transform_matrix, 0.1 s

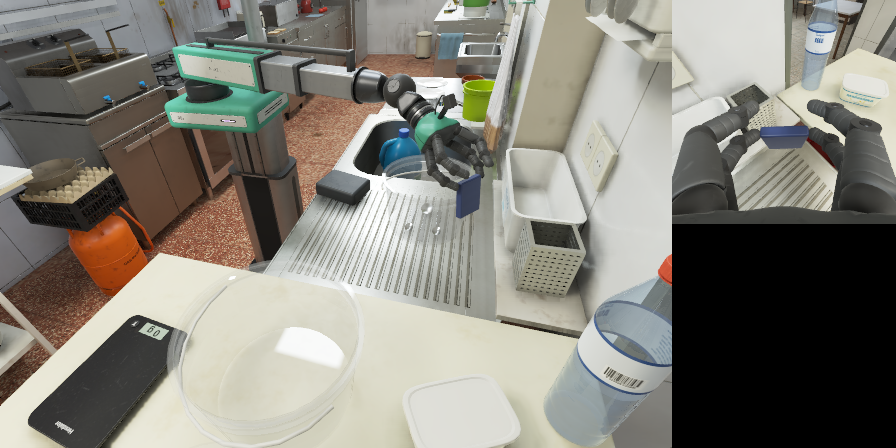R 424 874 310, 56 70 -45, 78 -62 1, 51, tips 18 -34 146, 18 33 146, -18 37 146, -18 -36 146. Camera 1086 838 676, -74 -29 -61, -32 95 -7
matrix: 0.276 0.781 0.560 0.424 0.354 -0.624 0.696 0.874 0.893 0.006 -0.449 0.310; gripper: 0.051; thumb: 0.018 -0.034 0.146; index: 0.018 0.033 0.146; middle: -0.018 0.037 0.146; ring: -0.018 -0.036 0.146

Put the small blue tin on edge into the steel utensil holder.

matrix: 0.290 0.759 0.583 0.426 0.337 -0.651 0.680 0.934 0.896 -0.001 -0.445 0.313; thumb: 0.018 -0.035 0.146; index: 0.018 0.034 0.146; middle: -0.018 0.032 0.146; ring: -0.018 -0.032 0.146
